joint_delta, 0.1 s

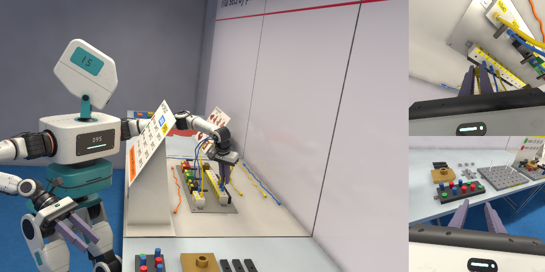R joints 113 86 -119 117 -123 26 36, 576 -357 118, 85 23 -47, 26 -96 0, 44. L joints 111 35 -112 59 -90 100 -65, 578 408 127, -3 38 -93, -100 -9 0, 13. Torso joints 294. Base. Camera 1382 -992 752, -54 80 -25, 80 58 11

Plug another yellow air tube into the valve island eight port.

L492503485542472484509487 B500500500
